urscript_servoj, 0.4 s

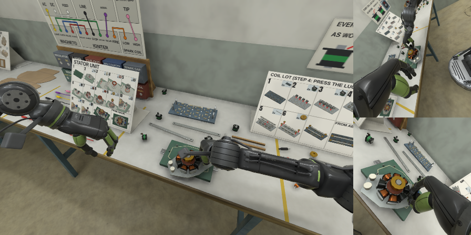R joints 64 33 -82 117 31 -85 79, 454 -60 861, 1 2 -100, 100 7 1, 2, tips 16 42 121, 22 53 122, 9 65 125, -10 43 56, -22 42 51. L joints 124 81 -118 123 116 -60 -33, 360 255 1005, -1 1 -100, -36 93 1, 24, tips 15 -27 124, 24 -66 125, 6 -66 126, -10 -41 66, -21 -39 60. Torso joints 405. Base. Head 6 41. Camera 105 11 1382, 75 7 -66, 10 -100 0
servoj([1.1125, 0.5761, -1.4339, 2.0502, 0.5371, -1.4856, 1.3771]) # right
rq_move(249) # right
set_thumb([0.016, 0.042, 0.121]) # right
set_index([0.022, 0.053, 0.122]) # right
set_middle([0.009, 0.065, 0.125]) # right
set_ring([-0.010, 0.043, 0.056]) # right
set_little([-0.022, 0.042, 0.051]) # right
servoj([2.1592, 1.4102, -2.0669, 2.1407, 2.0271, -1.0465, -0.5790]) # left
rq_move(192) # left
set_thumb([0.015, -0.027, 0.124]) # left
set_index([0.024, -0.066, 0.125]) # left
set_middle([0.006, -0.066, 0.126]) # left
set_ring([-0.010, -0.041, 0.066]) # left
set_little([-0.021, -0.039, 0.060]) # left
set_torso([0.405])
set_base([0.000, 0.000, 0.0000])
set_head([0.0985, 0.7192])

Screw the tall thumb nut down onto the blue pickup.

servoj([1.0889, 0.5069, -1.4173, 2.0251, 0.4947, -1.6759, 1.5606]) # right
rq_move(255) # right
set_thumb([0.017, 0.047, 0.120]) # right
set_index([0.022, 0.052, 0.123]) # right
set_middle([0.006, 0.056, 0.123]) # right
set_ring([-0.010, 0.044, 0.055]) # right
set_little([-0.021, 0.041, 0.051]) # right
servoj([2.1590, 1.4061, -2.0673, 2.1444, 2.0238, -1.0430, -0.5720]) # left
set_ring([-0.010, -0.041, 0.065]) # left
set_base([0.000, 0.000, -0.0012])
set_head([0.1006, 0.7184])
